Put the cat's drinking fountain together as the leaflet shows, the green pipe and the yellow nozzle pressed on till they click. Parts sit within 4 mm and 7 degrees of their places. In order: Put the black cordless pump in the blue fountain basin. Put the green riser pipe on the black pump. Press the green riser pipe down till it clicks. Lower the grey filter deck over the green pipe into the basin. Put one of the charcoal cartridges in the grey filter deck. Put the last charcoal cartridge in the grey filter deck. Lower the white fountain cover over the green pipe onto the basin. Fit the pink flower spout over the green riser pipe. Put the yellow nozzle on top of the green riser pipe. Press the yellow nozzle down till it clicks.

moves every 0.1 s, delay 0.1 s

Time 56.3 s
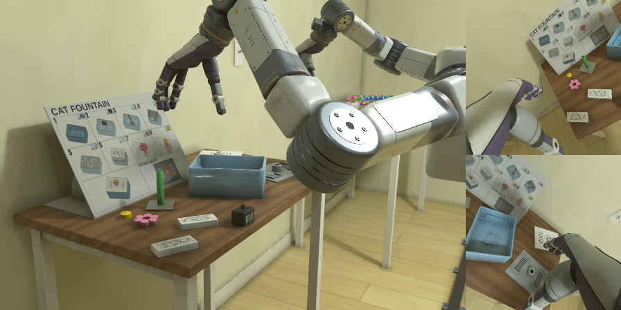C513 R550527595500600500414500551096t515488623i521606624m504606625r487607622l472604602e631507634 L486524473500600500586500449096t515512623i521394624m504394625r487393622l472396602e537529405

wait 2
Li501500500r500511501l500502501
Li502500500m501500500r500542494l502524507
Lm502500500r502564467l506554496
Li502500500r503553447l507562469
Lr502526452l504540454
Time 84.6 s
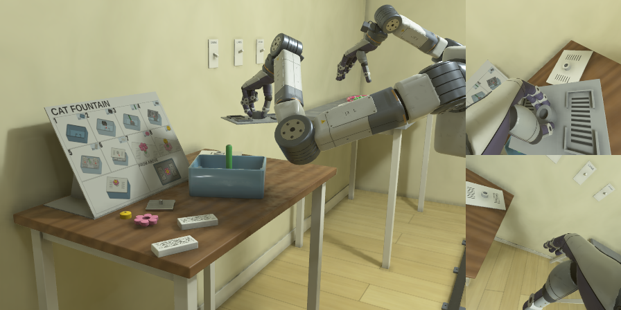C513 R608527664500600500431500573096t515488623i521606624m504606625r487607622l472604602e696507679 L519549607500600500574500433025t515473624i524433625m506434625r490459557l479459552e543553527

L462503464500519500500t501481495r500498499l500499499
L463506464501519501500
L463509464501518500500
L465511466500517500500
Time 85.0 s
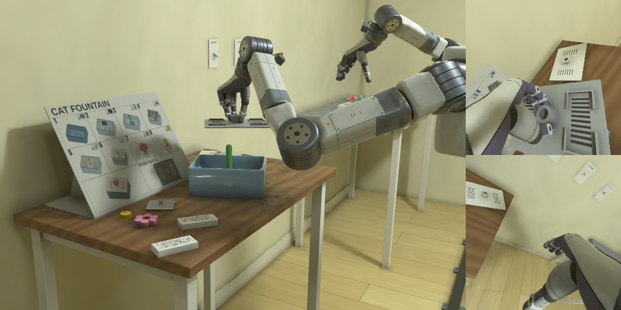C513 R608527664500600500431500573096t515488623i521606624m504606625r487607622l472604602e696507679 L503551592501600500553500415025t514473624i524433625m506434625r490457556l478458551e542552511

L471512473500513500500
L480511481500508501500
L490507490
L497502496
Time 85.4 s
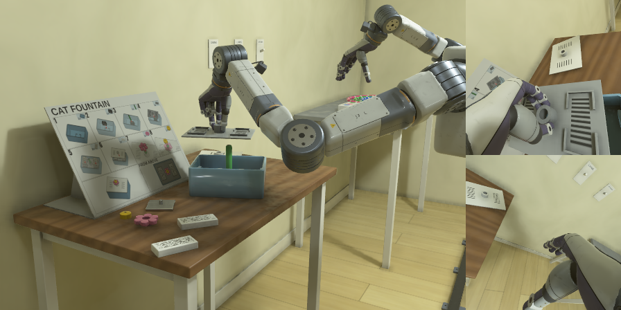C513 R608527664500600500431500573096t515488623i521606624m504606625r487607622l472604602e696507679 L494555583500600500541500409025t514473624i524433625m506434625r490457556l478458551e543551505

hold
hold
L507501499
L514503497501498499500
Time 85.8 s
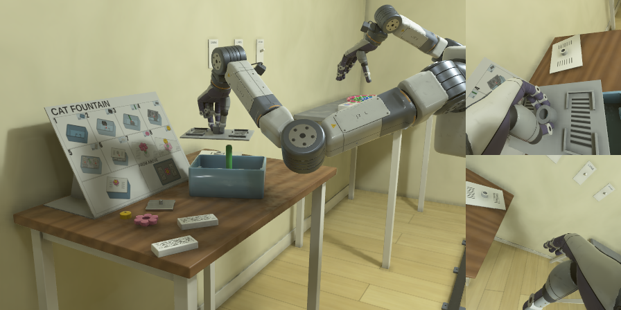C513 R608527664500600500431500573096t515488623i521606624m504606625r487607622l472604602e696507679 L495556583500600500541500409025t514473624i524433625m506434625r490457556l478458551e543552505

L517505495
L516507496501498499500
L510511498
L504516499
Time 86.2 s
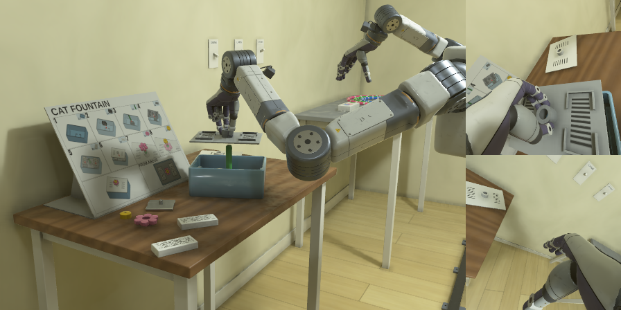C513 R608527664500600500431500573096t515488623i521606624m504606625r487607622l472604602e696507679 L501559581501600502544501410025t514473624i524433625m506434625r490457556l478458551e546555499

L501522499
L501525500
L500526500502500501500t503481495i498511497
L500524500504500502500
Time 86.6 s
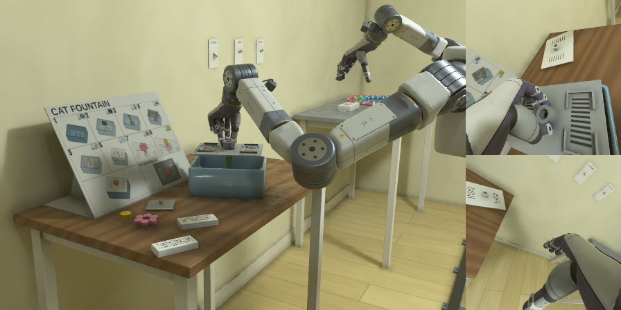C513 R608527664500600500431500573096t515488623i521606624m504606625r487607622l472604602e696507679 L501569581501600503544502410025t514473624i524433625m506434625r490457556l478458551e549559496

L500517500503500502500
L500509500
L501505499
L502504498
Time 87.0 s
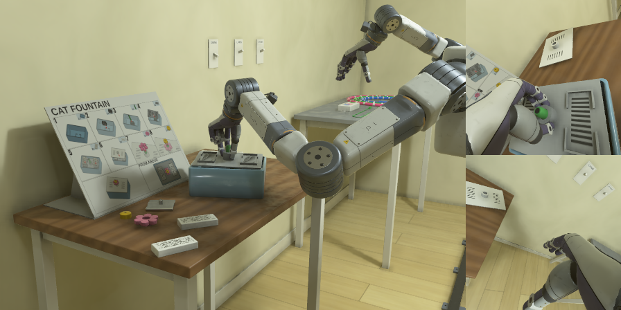C513 R608527664500600500431500573096t515488623i521606624m504606625r487607622l472604602e696507679 L501574581499600505544505410025t515474624i523433625m506434625r490457556l478458551e551562494

L502505498499500500500
L500507500498500499500
L499512502498500498500
L499516502498500498500
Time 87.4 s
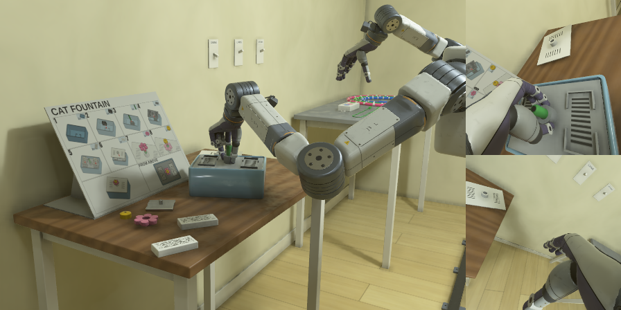C513 R608527664500600500431500573096t515488623i521606624m504606625r487607622l472604602e696507679 L501578581500600503544503410025t515474624i523433625m506434625r490457556l478458551e551562494

L499513501498500499500
L500508500
L500503500
hold
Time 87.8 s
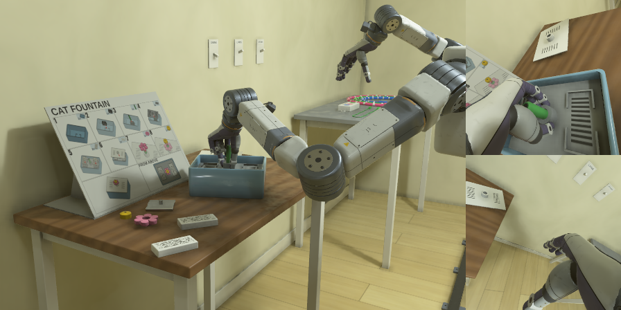C513 R608527664500600500431500573096t515488623i521606624m504606625r487607622l472604602e696507679 L501582581501600502544501410025t515474624i523433625m506434625r490457556l478458551e552563494

L500500500
hold
Lt501486496i499509497m500505498
Lt500495499i500503499m500502499
L500499500t500501500i500499500m500499500
L500498500t500503500i500497500m500497500
L500496500t500505500i499495500m500495500
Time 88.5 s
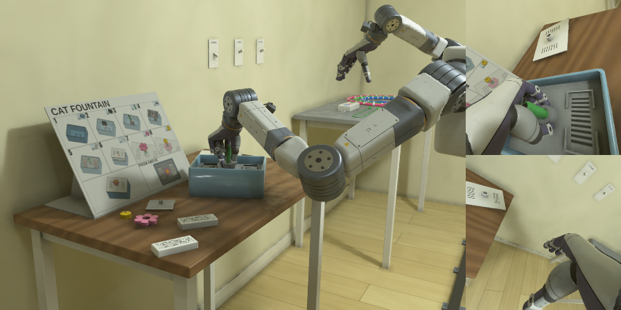C513 R608527664500600500431500573096t515488623i521606624m504606625r487607622l472604602e696507679 L501582581501600502544501410028t515475625i524432625m506433625r490457556l478458551e552563494

L500485500t500516500i500483500m500482500r500502504l500502504
L500472500t500516500r500501504l500501503
L500459500t500511500m500488500r500502507l501502506
L500452499
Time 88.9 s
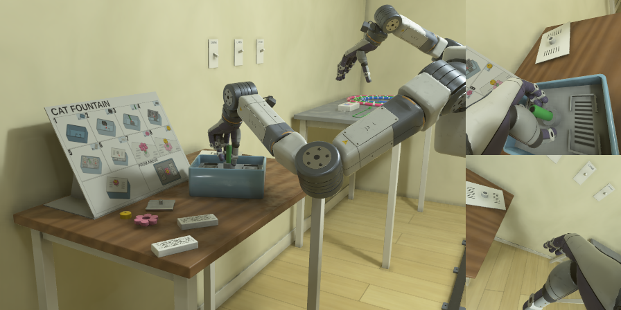C513 R608527664500600500431500573096t515488623i521606624m504606625r487607622l472604602e696507679 L501574581501600502544501410058t515490625i524417626m506417625r490459559l478460554e549559496

L499452496500497500500r500500504l500500503
L498459491500494500500r500500502l500500502
L495474482500489500500r500500502l500500502
L492489473500484500500
